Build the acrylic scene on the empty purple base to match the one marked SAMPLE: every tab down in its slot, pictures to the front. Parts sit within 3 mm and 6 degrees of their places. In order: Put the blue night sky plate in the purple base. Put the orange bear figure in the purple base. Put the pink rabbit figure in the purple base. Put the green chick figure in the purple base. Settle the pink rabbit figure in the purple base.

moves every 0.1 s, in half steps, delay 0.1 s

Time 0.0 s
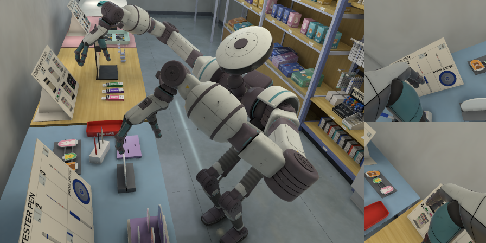C533 R401643599499600500418499443119t521486652i530630654m506630655e487633698 L477647446499600499583501556119t522514652i530370654m506370654e589638403

hold
B498498504
B493493516
B487486532
B481479547
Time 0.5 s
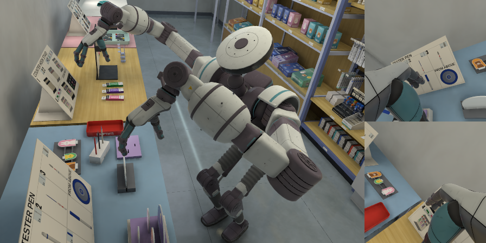C533 R401643597499600500418499442119t521486652i530630654m506630655e485633698 L479648445500600500582501558119t522514652i530370654m506370654e592638404

B476473559
B473469567
B472467572
B472467572
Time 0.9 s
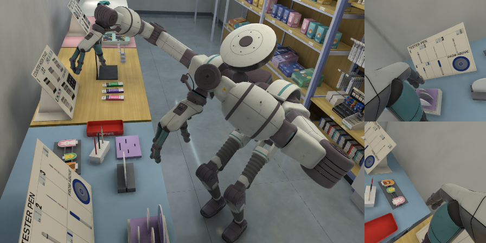C533 R402643574499600500431500428119t521486652i530630654m506630655e468632690 L508647440500600499569501572119t522514652i530370654m506370654e622638418

B473469569
B476473561
B480478550
B486484537
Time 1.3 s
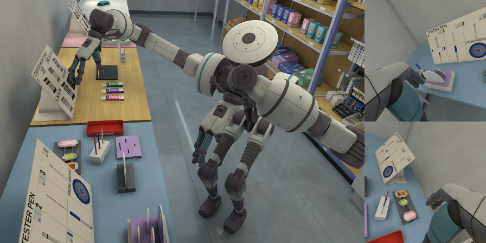C533 R407643551500600500446500416119t521486652i530630654m506630655e449632677 L537647440499600499554501584119t522514652i530370654m506370654e655638441

B492491521
hold
hold
hold
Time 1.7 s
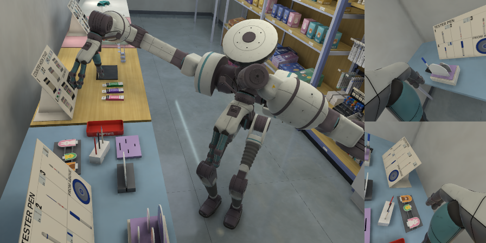C533 R409643545500600500451500413119t521486652i530630654m506630655e443632671 L545647441500600499549501587119t522514652i530370654m506370654e665638451

hold
hold
hold
hold
